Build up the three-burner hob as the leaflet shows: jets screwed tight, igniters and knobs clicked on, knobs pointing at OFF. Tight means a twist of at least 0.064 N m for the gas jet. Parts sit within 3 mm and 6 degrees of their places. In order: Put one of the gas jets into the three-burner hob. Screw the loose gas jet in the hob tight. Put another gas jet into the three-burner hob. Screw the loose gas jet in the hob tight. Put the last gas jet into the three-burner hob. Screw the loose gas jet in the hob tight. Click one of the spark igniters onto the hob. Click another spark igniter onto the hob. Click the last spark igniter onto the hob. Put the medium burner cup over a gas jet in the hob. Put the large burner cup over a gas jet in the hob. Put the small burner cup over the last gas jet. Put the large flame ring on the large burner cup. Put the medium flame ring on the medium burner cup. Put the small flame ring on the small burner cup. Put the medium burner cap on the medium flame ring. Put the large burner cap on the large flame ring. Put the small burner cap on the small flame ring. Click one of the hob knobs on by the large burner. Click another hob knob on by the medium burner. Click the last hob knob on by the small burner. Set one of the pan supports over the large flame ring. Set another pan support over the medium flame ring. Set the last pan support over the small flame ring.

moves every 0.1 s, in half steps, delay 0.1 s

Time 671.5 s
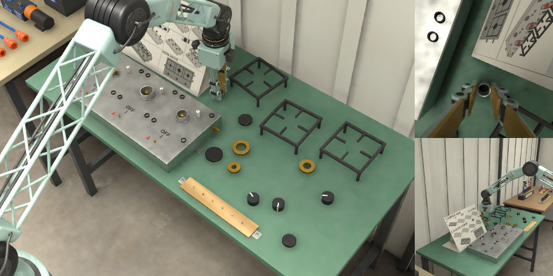C551 R493849590500600500547500588030e437698510

R500442500
R497410498
R491402499
R469406497498498503500
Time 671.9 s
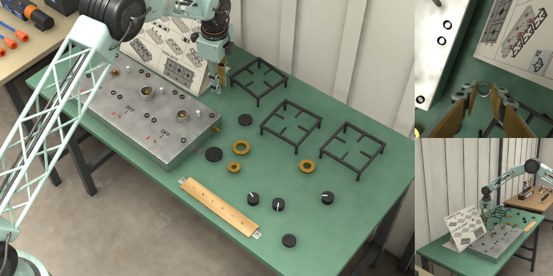C551 R493838590501600501547499588030e435691507

R444422496
R418452492498498503500
R402478492500496504500
R395498495499496506500
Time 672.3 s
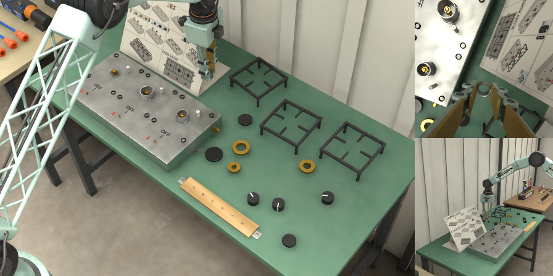C551 R482822589500600501546499589030e427677502

R391502499500496507500
R392502504500496507500
R393502510500494507500
R395504518500494507500
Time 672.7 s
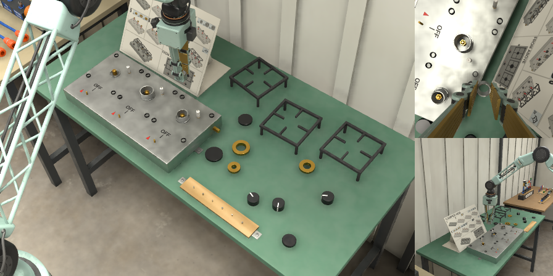C551 R459821588497600502543499590030e415668502

R395504522500496507500
R396504528502496508500
R397502533502496508500
R401502540502496508500
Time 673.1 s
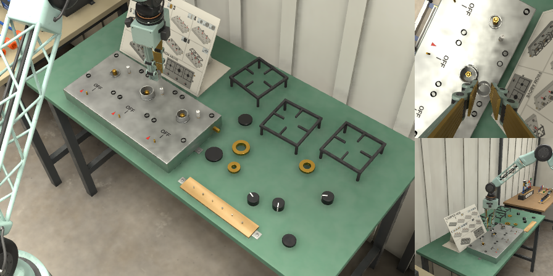C551 R436822592494600503540500592030e404665505

R403504544503496507500
R404504549503496507500
R407502553503496507500
R410504555503496507500
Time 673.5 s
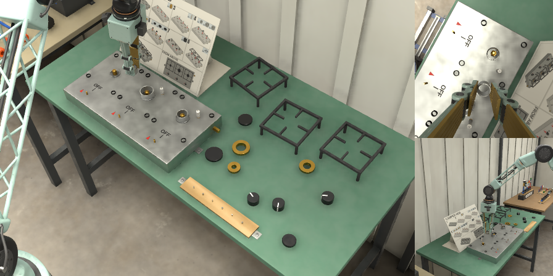C551 R415823601490599503537500593030e394667510

R417508552503496507500
R444524538504498505500
R474540519
R493546507
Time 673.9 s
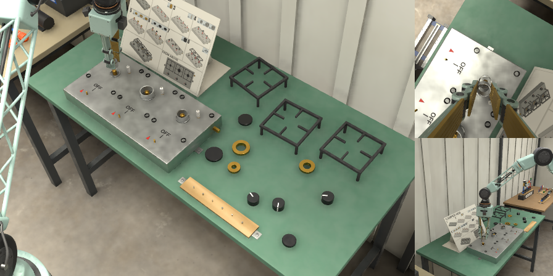C551 R398825612488599503535501594030e385672516

R500540500
R503524499
hold
R500500500
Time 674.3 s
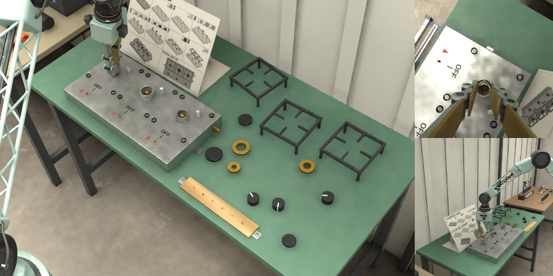C551 R397833613486599505535500594030e386676519

hold
hold
R500504500
R501508498
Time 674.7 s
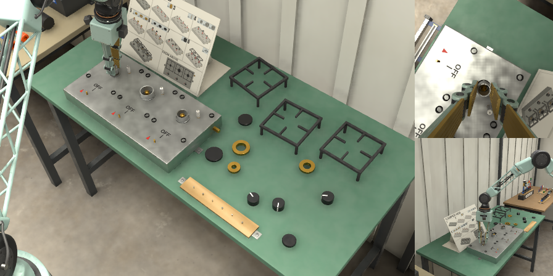C551 R397833613487599505535500594030e386676519

R503510499
R503506499
hold
R501502498
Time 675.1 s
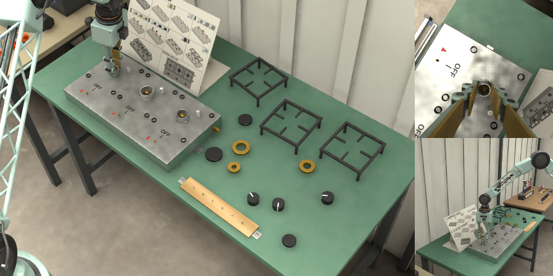C551 R398835612487599505535500594030e386676519

R500504500497500493500
R496504502495500485500
R493504503494500480500
R496502502495500481500
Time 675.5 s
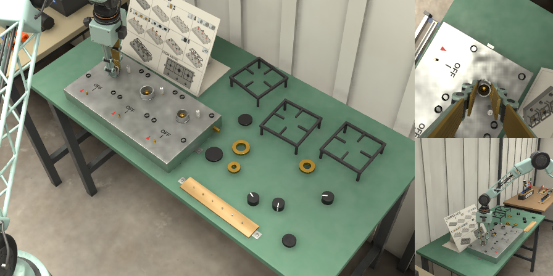C551 R397835612491600503535501594030e384677520

hold
R499500502498500496500
hold
hold
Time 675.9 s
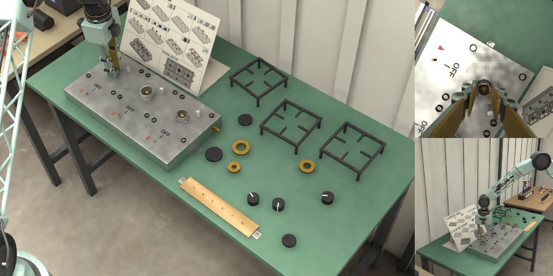C551 R397835613500600500535500594030e379678522

R500502500500500500512
hold
hold
hold
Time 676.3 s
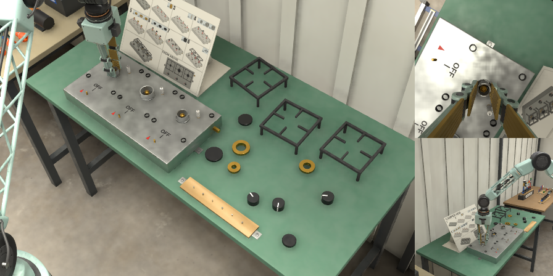C551 R397835613500600500535500594036e379678522

R498494499
R499470497
R505444496500500500531
R527434479
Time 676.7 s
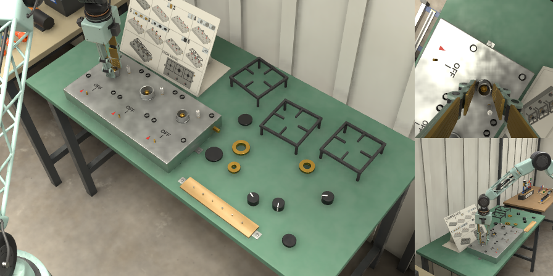C551 R397833613500600500535500594043e379676521

R553446460
R575470443
R585492435
R590506433
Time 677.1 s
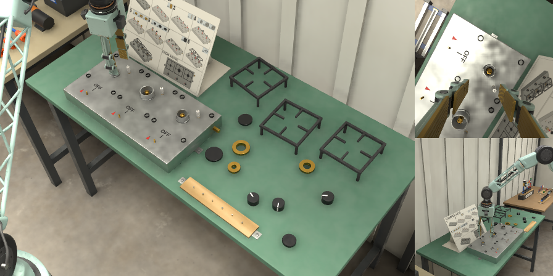C551 R406822605500600501535499594074e384667513

R588506432
R588504432
R588506432
R588506432
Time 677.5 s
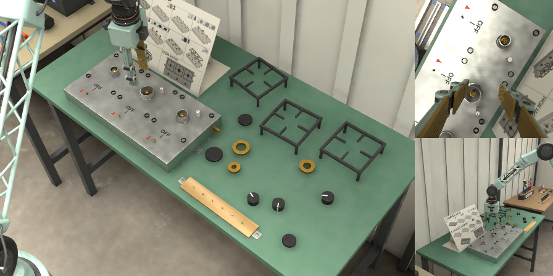C551 R426823590499600501535499594074e396662505

R588504432
R587504431
R587504434
R588506432
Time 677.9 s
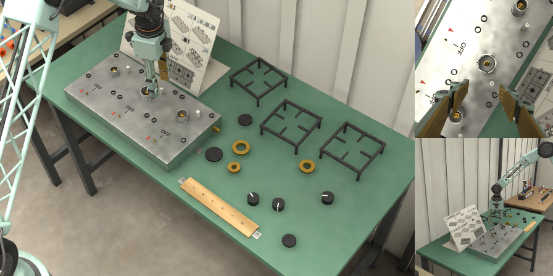C551 R445824576499600501535499594074e407659497

R588506432
R587506431
R587506431
R588506432
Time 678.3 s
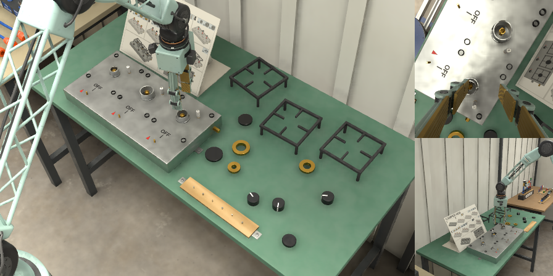C551 R464826561499600501535500594074e419658490

R587504434
R587504434
R588506432
R587506434
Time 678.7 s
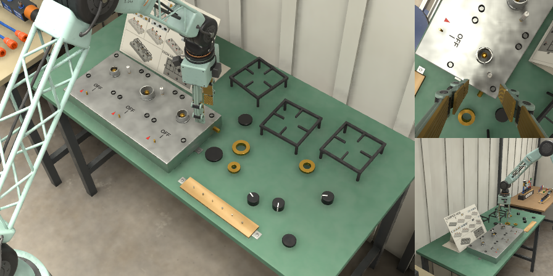C551 R483827547499600501535500594074e430659482

R585510435
R576520441
R566536449
R548550464
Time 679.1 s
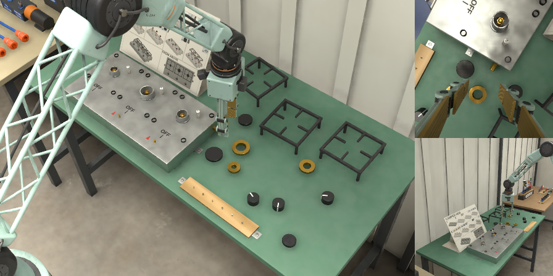C551 R501829533498600501535500594074e442661474

R531558477
R516558489
R508550495
R501528498
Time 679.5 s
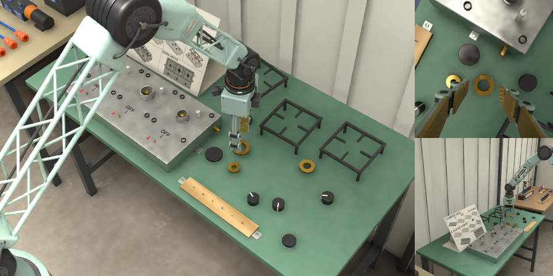C551 R509841527498600500535500594074e450669474

hold
hold
hold
R500516500
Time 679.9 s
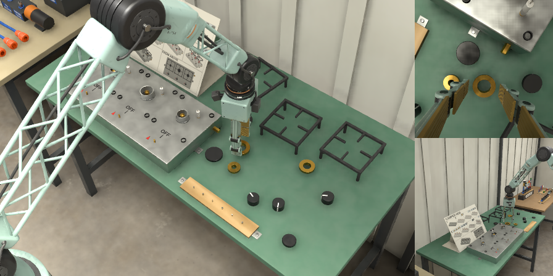C551 R509844527500600500535500594074e451671475

R502528501
R501532503
R499522502
R500510500
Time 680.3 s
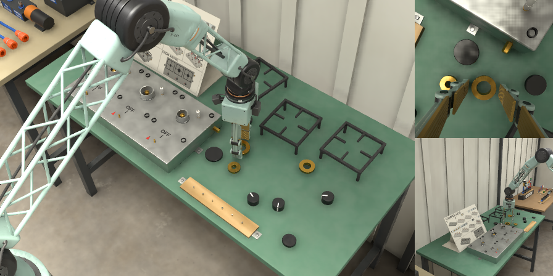C551 R509849527499600500535501594074e453674477

hold
hold
R500500500500500500460
R500500500500500500460
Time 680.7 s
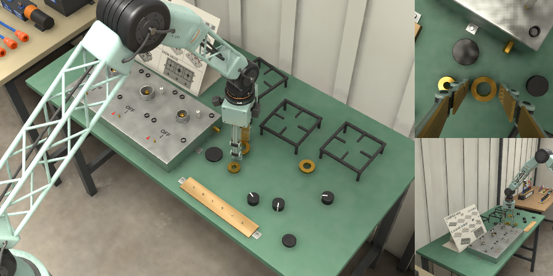C551 R509850527500600500535500594074e453675477

R500500500500500500460
hold
R500500500500500500460
R500500500500500500490
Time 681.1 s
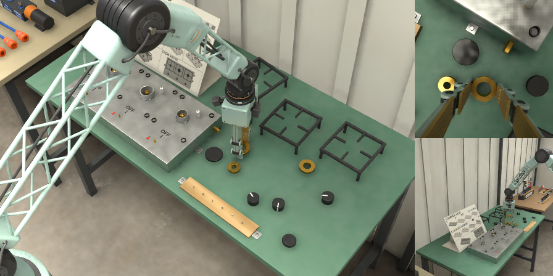C551 R509850527500600500535500594059e453675477

R500500500500500500490
R500500500500500500490
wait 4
R499470502
R495438504
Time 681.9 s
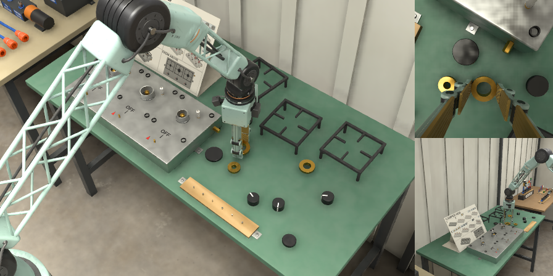C551 R509850527500600500535500594059e453675477

R485408509
R471404520
R451412534
R435428545499500502500
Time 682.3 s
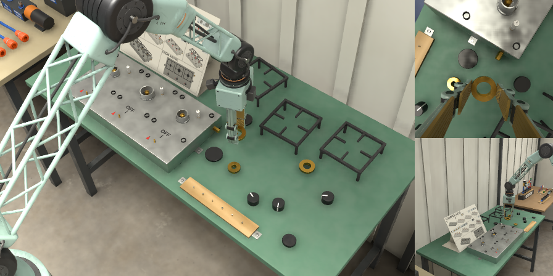C551 R505831530500600500535499594059e445664474

R421456557500500504500
R413474562
R411490565501500506500
R409496564
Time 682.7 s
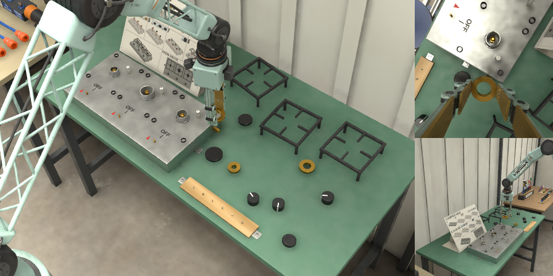C551 R487822542499600500535500594059e433657477

R408500566504500505500
R408500566503498507500
R409500564
R409502564503500507500
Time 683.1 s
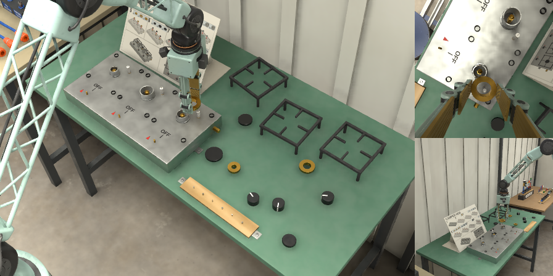C551 R468822556497600501534500594059e422656485

R408500566
R408500566504500505500
R409500564
R412500563501500506500
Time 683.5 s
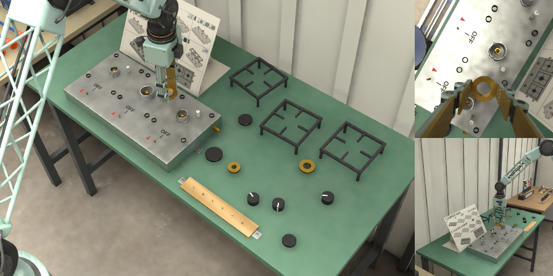C551 R448822570495600501535500594059e412657492

R414506560503500507500
R424514555
R450528535
R479538515
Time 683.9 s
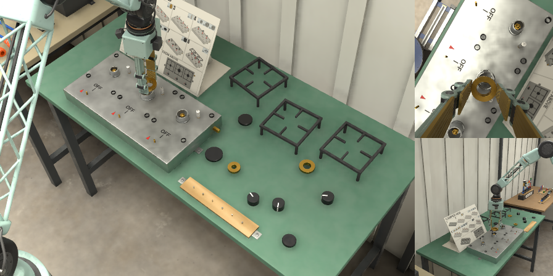C551 R430824582493600502534500594059e402659500

R496530502
hold
R501498498
hold
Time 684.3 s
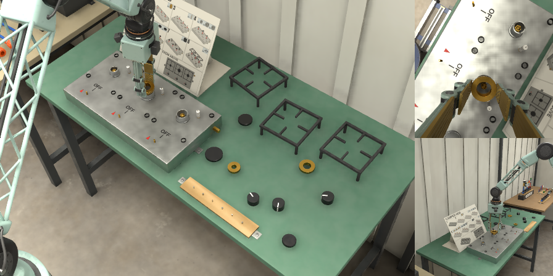C551 R429829583492600503535500594059e402662503

hold
R500504500
R500508500499500502500
R500508500
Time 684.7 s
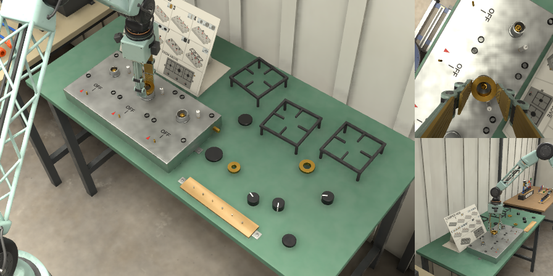C551 R429830583492600503534500594059e402663503

R502504501
R500504500499500494500
R498504499496500491500
R496506500496500488500
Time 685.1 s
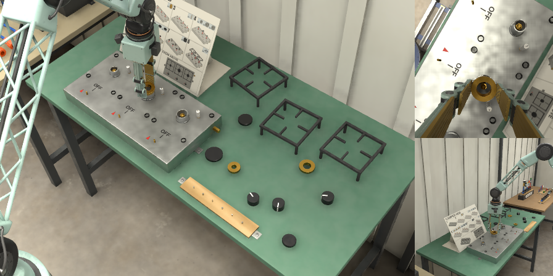C551 R429831583494600502535500594059e402664504

R499508502496500491500
R499508502497500493500
hold
R498504499501500498500
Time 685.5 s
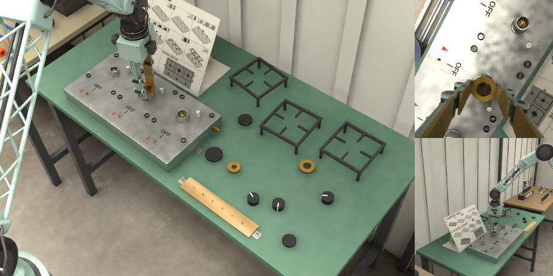C551 R429832583499600499535501594059e399664505

R500502500
hold
R500502500499500502511
R500502500
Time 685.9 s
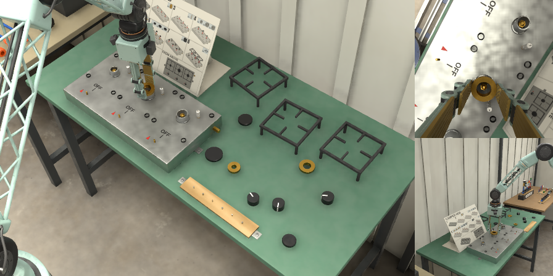C551 R429832583500600499535501594059e398664505

hold
hold
R500494500
R503468499
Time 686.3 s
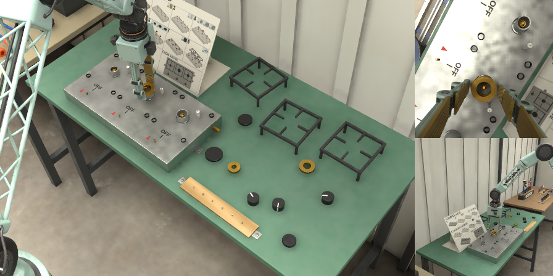C551 R429832583499600499534501594070e399664506

R511446493500500500505
R543452472
R577478455
R597500445
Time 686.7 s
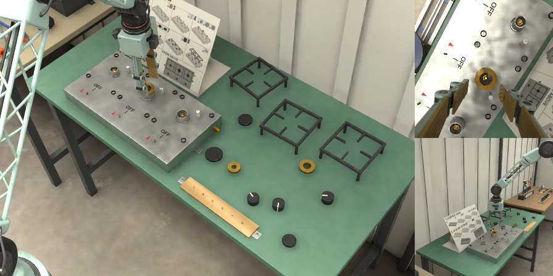C551 R435823579500600500534500594075e399659501

R599504441
R598506440
R598508440
R598508440
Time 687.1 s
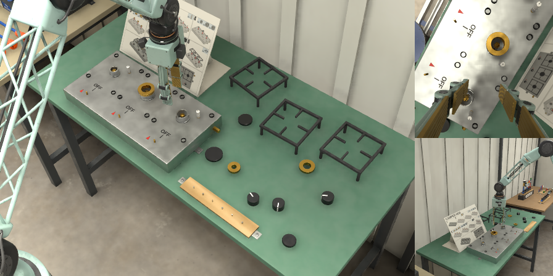C551 R456824567498600500534500594075e412658494

R597508442
R597508442
R597508442
R598508440
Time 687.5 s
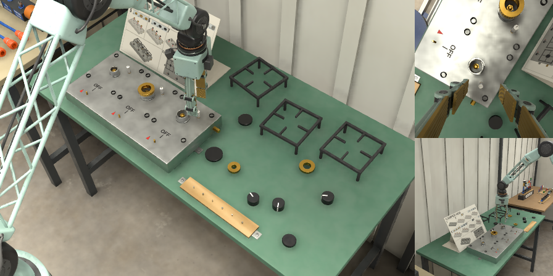C551 R477826554498600500534501594075e425660487

R598508440
R598508443
R598508443
R597508442
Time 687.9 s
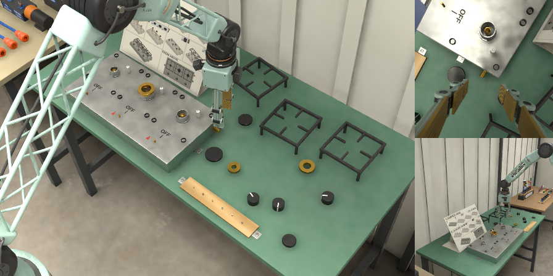C551 R498827542498600500534501594075e438663480

R598510440
R597508442500500496500
R597506442
R597508442
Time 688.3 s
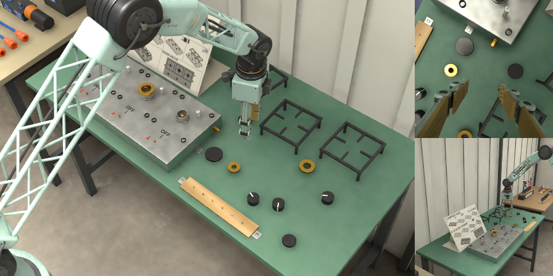C551 R519829529498600500534500594075e450667472

R598508443
R597508442
R595508441
R596512444
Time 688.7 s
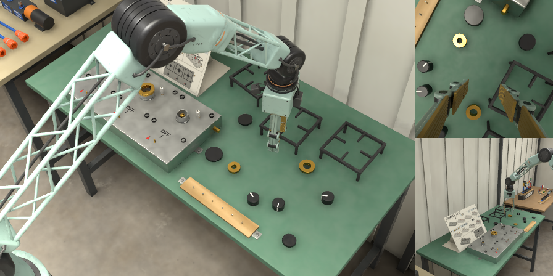C551 R540831517498600500534500594075e462674465

R590516445
R574532456
R553550467
R531558484
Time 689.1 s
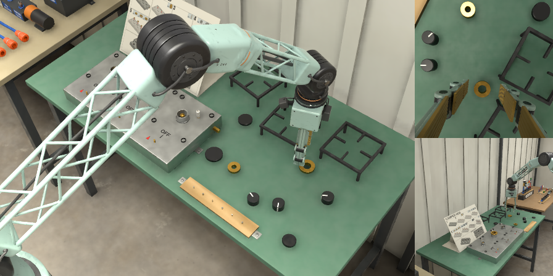C551 R558836506498600500534500594075e473683458

R514552492
R503528499
R499510502
hold
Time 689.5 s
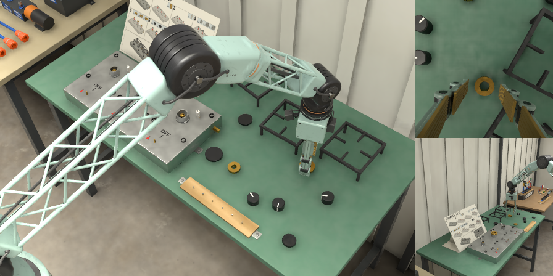C551 R561844504499600500534500594075e478690458

hold
R499514502500500500490
R501526503
R501532503
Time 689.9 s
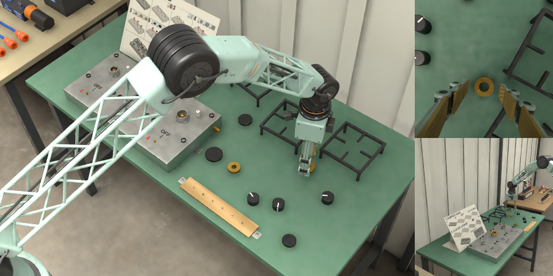C551 R561846504500600500534500594074e478690458

R500522500
R500512500
hold
hold
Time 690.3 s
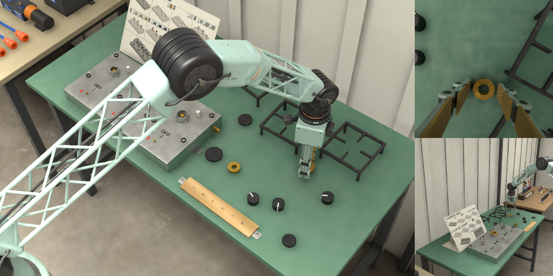C551 R561850505499600500534500594065e480693459

R500498500500500500460
R500500500500500500460
R500500500500500500460
hold
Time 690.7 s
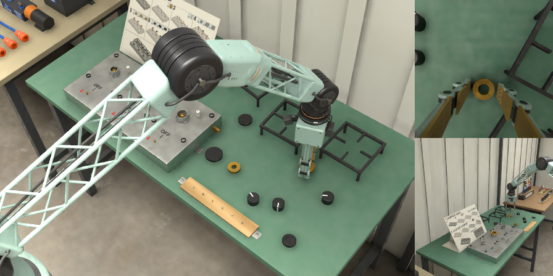C551 R561850505500600500534500594061e480693459

R500500500500500500460
R500500500500500500490
R500500500500500500490
R500500500500500500490
